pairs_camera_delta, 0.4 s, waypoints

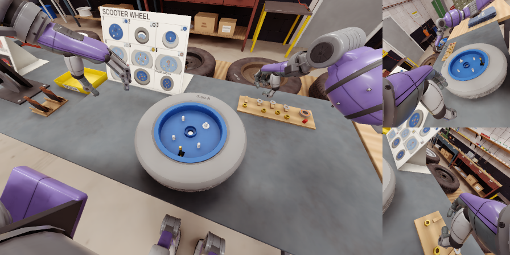R 269 -139 495, -1 58 81, -27 -78 56, 15, tips 17 25 106, 17 68 108, 6 43 74, -10 40 66. L -213 -104 336, 0 58 81, -93 29 -21, 60, tips 15 -9 124, 21 -85 125, 4 -84 125, -12 -85 122. Base. Head 19 55. Camera 410, 0 -58 -81

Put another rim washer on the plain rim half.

R: position x=+39 y=+5 z=+53 rotation rx=+0.6 ry=+2.7 rz=+3.6 grip=-1 thumb thumb_x=+0 thumb_y=+0 thumb_z=+0 index index_x=+0 index_y=+0 index_z=+0 middle middle_x=+0 middle_y=+1 middle_z=+0 ring ring_x=+0 ring_y=+0 ring_z=-1 | L: position x=+0 y=+0 z=+0 rotation rx=+0.0 ry=+0.2 rz=+0.6 grip=+1 thumb thumb_x=+0 thumb_y=+0 thumb_z=+0 index index_x=+0 index_y=+0 index_z=+0 middle middle_x=+0 middle_y=+0 middle_z=+0 ring ring_x=+0 ring_y=+1 ring_z=+0 | base forward=+0 left=+0 turn_left=+0.0
